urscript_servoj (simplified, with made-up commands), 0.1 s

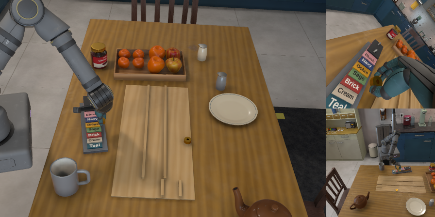R joints -42 45 -48 121 -90 -66 36, 408 89 87, 0 -1 -100, 22 98 -1, 20, tips 14 22 104, 20 54 106, 5 54 105. Torso joints 563. Base. Camera 292 -963 1027, 23 73 -64, 96 -26 5
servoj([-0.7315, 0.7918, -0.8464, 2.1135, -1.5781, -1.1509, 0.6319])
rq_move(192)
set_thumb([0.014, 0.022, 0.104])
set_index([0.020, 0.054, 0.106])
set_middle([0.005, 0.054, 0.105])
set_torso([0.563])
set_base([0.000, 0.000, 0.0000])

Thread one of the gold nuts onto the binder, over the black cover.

servoj([-0.8459, 0.8069, -0.7799, 1.9915, -1.6855, -1.1807, 0.6348])
rq_move(240)
set_thumb([0.015, 0.035, 0.100])
set_index([0.019, 0.046, 0.103])
set_middle([0.005, 0.048, 0.102])
set_base([0.000, 0.000, 0.0001])
